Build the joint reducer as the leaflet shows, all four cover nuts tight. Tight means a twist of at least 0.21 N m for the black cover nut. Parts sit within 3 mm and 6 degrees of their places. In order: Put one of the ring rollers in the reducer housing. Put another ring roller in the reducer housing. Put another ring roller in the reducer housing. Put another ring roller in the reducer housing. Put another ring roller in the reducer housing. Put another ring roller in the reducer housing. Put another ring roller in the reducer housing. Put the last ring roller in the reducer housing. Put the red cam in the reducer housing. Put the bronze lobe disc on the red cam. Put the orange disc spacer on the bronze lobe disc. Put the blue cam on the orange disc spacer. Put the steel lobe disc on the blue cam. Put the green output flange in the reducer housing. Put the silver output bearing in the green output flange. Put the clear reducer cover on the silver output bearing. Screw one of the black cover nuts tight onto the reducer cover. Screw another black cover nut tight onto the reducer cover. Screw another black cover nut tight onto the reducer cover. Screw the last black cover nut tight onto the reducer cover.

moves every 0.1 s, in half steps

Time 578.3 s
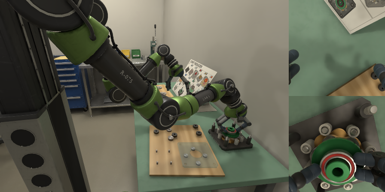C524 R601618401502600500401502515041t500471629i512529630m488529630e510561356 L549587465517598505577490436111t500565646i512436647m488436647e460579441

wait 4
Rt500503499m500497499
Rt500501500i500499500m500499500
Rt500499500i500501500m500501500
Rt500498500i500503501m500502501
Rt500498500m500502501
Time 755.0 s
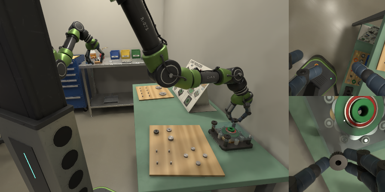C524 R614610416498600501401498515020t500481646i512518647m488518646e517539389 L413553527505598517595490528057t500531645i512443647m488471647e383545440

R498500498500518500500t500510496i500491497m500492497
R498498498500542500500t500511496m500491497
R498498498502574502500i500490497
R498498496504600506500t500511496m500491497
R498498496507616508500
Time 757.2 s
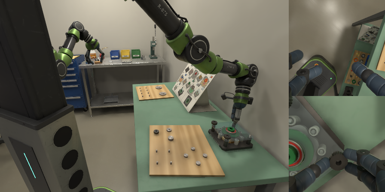C524 R613610415504599509545490589019t500482645i512518647m488518646e543520399 L413553527505598517595490528057t500531645i512443647m488471647e383545440

R502490500502428498500t500499500i500502500m500502500
R502490500502392498500t500498500i500503500m500503500
R500492500500368498500t500497500i500504500m500504500
R500496498498360498500m500503500
R500498498498356498500
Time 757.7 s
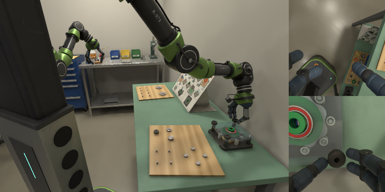C524 R614609416497599511474488596027t500478645i512522647m488522647e533529396 L413553527505598517595490528057t500531645i512443647m488471647e383545440

R500498498500356498500t500499500
R500500498500356498500t500499500m500501500
R500502498500358496500t500498500
R498504500500364496500
R500504502500380496500
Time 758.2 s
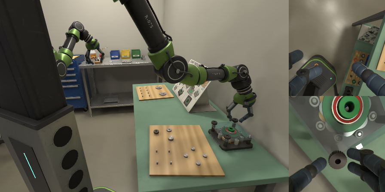C524 R614609416489599503404488526030t500476645i512523647m488523647e523536391 L413553527505598517595490528057t500531645i512443647m488471647e383545440

R500502500502418496500
hold
R500500498502484498500
hold
hold
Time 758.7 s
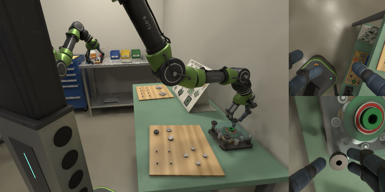C524 R614610416490600499401490490031t500475645i512523647m488523647e521537389 L413553527505598517595490528057t500531645i512443647m488471647e383545440

hold
Rt500505500i500494499m500495500
hold
Rt500505500i500494500m500495500
Rt500505500i500499500m500501500
Rt500505500m500501500
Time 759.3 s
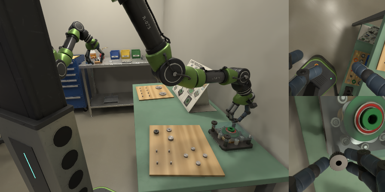C524 R614610416490600499401490490022t500481646i512520647m488521647e521537389 L413553527505598517595490528057t500531645i512443647m488471647e383545440

Rt500502499i500496499m500497499
Rt500506497i500492497m500491497
Rt500510495i500488496m500488496
R496498498500518500500m500489497
R496496498500550500500
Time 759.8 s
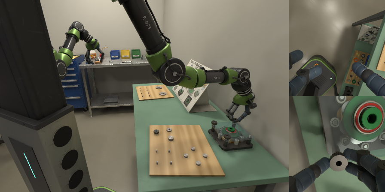C524 R614610416490599500401490496019t500482645i512518646m488519646e521537389 L413553527505598517595490528057t500531645i512443647m488471647e383545440

R496496496500586502500
R496496496500610502500t500511496i500491497m500492497
R498498496500624500500
R496498496498630500500
R496496496498632500500
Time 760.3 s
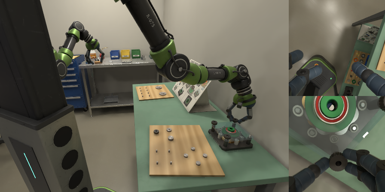C524 R614610416492599509429488569019t500481645i512517646m488518646e525534393 L413553527505598517595490528057t500531645i512443647m488471647e383545440

R496496498498632500500
R496496498498632500500
R496496498498634500500
R496496498498628500500
R496496498500620502500
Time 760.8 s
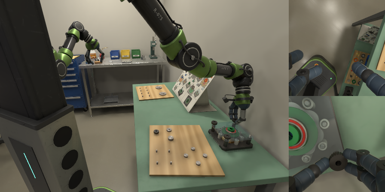C524 R613610415503599511515489598019t500481645i512517646m488518646e537526397 L413553527505598517595490528057t500531645i512443647m488471647e383545440

R496496498500594502500
R498496498500558502500
hold
hold
hold
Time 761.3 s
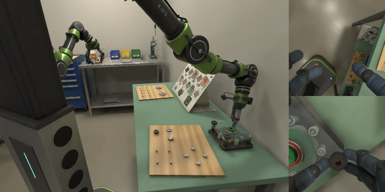C524 R613610415505599509547490588019t500482645i512518646m488518646e543520399 L413553527505598517595490528057t500531645i512443647m488471647e383545440

hold
R500492500502486500500t500508498i500493498m500494499
R500490500502466500500t500503499i500498499m500498499
R502488500502428500500t500499500i500501500m500501500
R502488500502392500500t500498500i500502500m500502500
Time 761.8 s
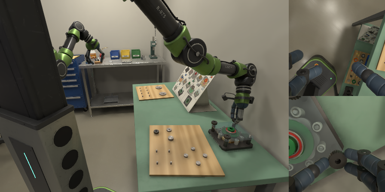C524 R614609415503599511523489597022t500480645i512520647m488518646e541523398 L413553527505598517595490528057t500531645i512443647m488471647e383545440

R500490500500368500500t500497500i500502500m500504500
R498496498500358498500i500502500
R498498498500356498500
R498498498500356498500t500499500i500502500
R500500500500356496500t500498500m500502500
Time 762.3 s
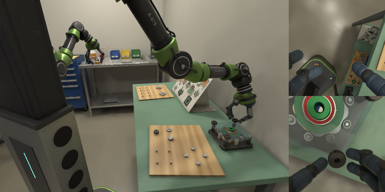C524 R614609416491599508430488570028t500477645i512522647m488522646e528532394 L413553527505598517595490528057t500531645i512443647m488471647e383545440

R500502500500356496500
R500504500500364496500
R500504500500380496500
R500504500502418496500i500501500
hold
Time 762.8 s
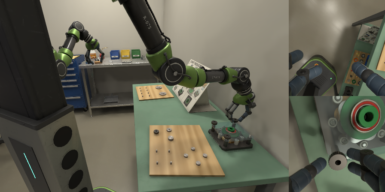C524 R614610416490599499401490494030t500476645i512523647m488523646e521537389 L413553527505598517595490528057t500531645i512443647m488471647e383545440

hold
hold
hold
R498498498500500500500
Rt500504500i500494499m500496500
hold
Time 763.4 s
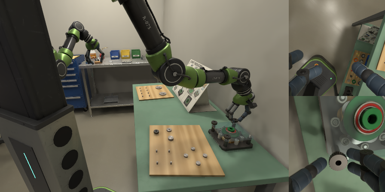C524 R614610416490599499401490490027t500477645i512521647m488522646e521537389 L413553527505598517595490528057t500531645i512443647m488471647e383545440

Ri500494500
Rt500504500i500495500m500496500
Rt500504500i500501500
Rt500499500i500499499m500501500
Rt500504498i500495498m500498499
Rt500507497i500491497m500494498
R498498498500518500500t500506498i500493498m500495498
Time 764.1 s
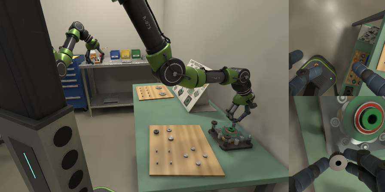C524 R614610416490599499401490491020t500481644i512518646m488519646e521537389 L413553527505598517595490528057t500531645i512443647m488471647e383545440

R498496498500550500500t500506498
R498496496500586500500i500493498m500495498
R498496496500610500500m500495499
R498496496500624500500
R496496496498630500500t500507498
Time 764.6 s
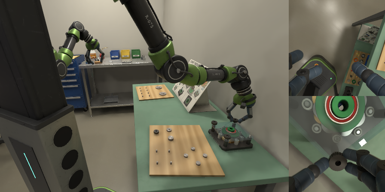C524 R614610416491599507417488554020t500481645i512517646m488519646e524535392 L413553527505598517595490528057t500531645i512443647m488471647e383545440

R496496496498632500500m500495498
R496496496498632500500t500509497i500492498m500494498
R496496498498632500500t500510497m500493498
R496496498498632500500
R496496498498628500500i500491497
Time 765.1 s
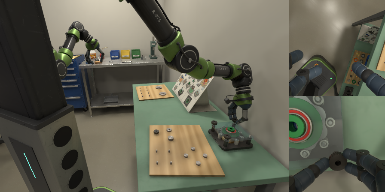C524 R613610416500599511497489599019t500481645i512517647m488518646e534528397 L413553527505598517595490528057t500531645i512443647m488471647e383545440

R496496498500620502500
R496496498500594502500
R498496498500558502500
hold
hold
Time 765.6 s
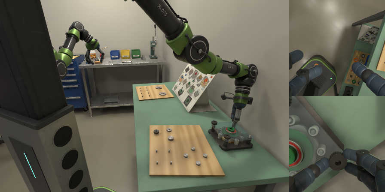C524 R613610416505599509546490588019t500481645i512517647m488518646e543520399 L413553527505598517595490528057t500531645i512443647m488471647e383545440

hold
hold
R498494498502486500500t500507498i500493498m500495499
R500490498502466500500t500502499i500498499m500498499
R500490498502428500500t500499500i500501500m500501500
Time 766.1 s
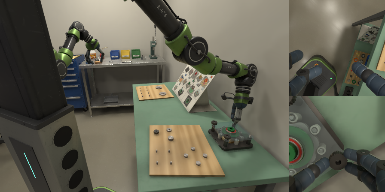C524 R613610415504599510537490592021t500481645i512519647m488519646e542521398 L413553527505598517595490528057t500531645i512443647m488471647e383545440

R502490500502392500500t500498500i500502500m500502500
R500492500500368498500t500497500i500502500m500504500
R498494500500358498500t500497500i500502500m500503500
R498496498500356498500
R500498500500356498500i500503499m500501500
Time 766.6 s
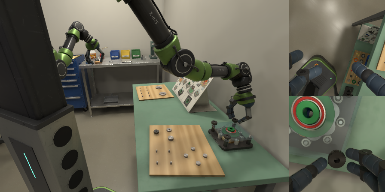C524 R614609416493599510446488583028t500477645i512522647m488522646e530531395 L413553527505598517595490528057t500531645i512443647m488471647e383545440

R500500498500356498500t500499500m500501500
R500502500500356496500i500502500
R500504500500364496500m500501500
R500504500500380496500t500499500
R502502500502418496500
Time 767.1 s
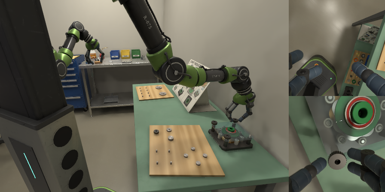C524 R614610416489599500401489502030t500476645i512524647m488523646e522537390 L413553527505598517595490528057t500531645i512443647m488471647e383545440

hold
R500500500502484498500
hold
hold
hold
Rt500504501i500494500m500496501
